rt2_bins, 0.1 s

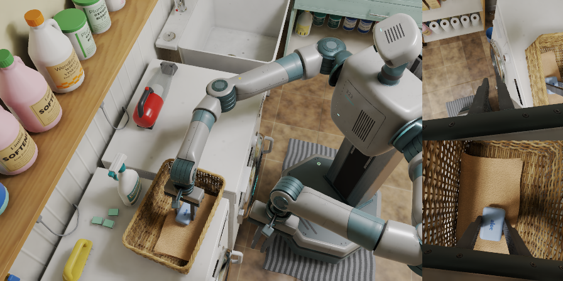R 790 -65 887, 11 9 -99, 62 -79 0, 52. L 664 205 1058, 29 8 -95, 61 -78 13, 18. Camera 929 456 2183, -24 -48 -84, -87 49 -3

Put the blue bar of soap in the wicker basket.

0 128 128 128 128 128 128 121 128 128 128 128 128 128 190
